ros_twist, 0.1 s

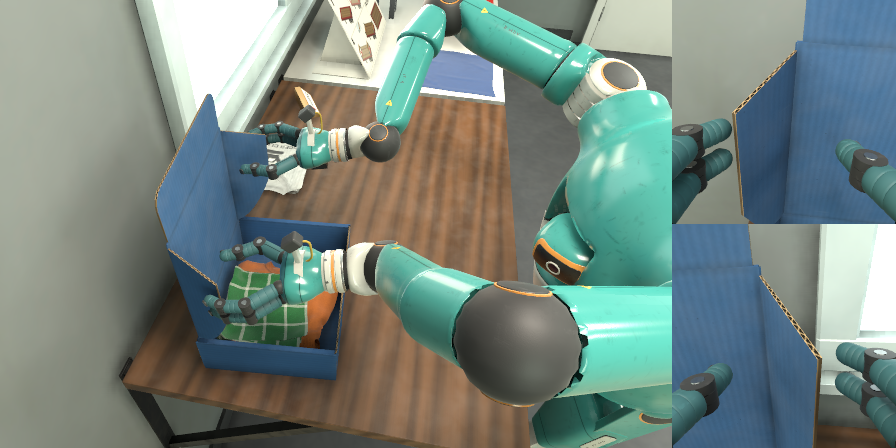R 671 -152 255, 98 1 -17, 1 -100 1, 72, tips 0 -45 145, 12 44 147, -12 44 147. L 654 142 257, 98 5 -17, 5 -100 0, 72, tips 0 45 145, 12 -44 147, -12 -44 146. Base. Camera 465 564 825, 5 -69 -72, -100 -8 1

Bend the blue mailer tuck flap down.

right_twist: {linear: {x: -0.029, y: -0.004, z: 0.002}, angular: {x: 0.00, y: 0.00, z: 0.00}}
right_gripper: {position: 0.078}
right_thumb: {thumb_x: 0.000, thumb_y: 0.000, thumb_z: 0.000}
right_index: {index_x: 0.000, index_y: 0.000, index_z: 0.000}
right_middle: {middle_x: 0.000, middle_y: 0.000, middle_z: 0.000}
left_twist: {linear: {x: -0.019, y: 0.004, z: 0.001}, angular: {x: 0.00, y: 0.00, z: 0.00}}
left_gripper: {position: 0.078}
left_thumb: {thumb_x: 0.000, thumb_y: 0.000, thumb_z: 0.000}
left_index: {index_x: 0.000, index_y: 0.000, index_z: 0.000}
left_middle: {middle_x: 0.000, middle_y: 0.000, middle_z: 0.000}
cmd_vel: {linear: {x: 0.000, y: 0.000}, angular: {z: 0.00}}
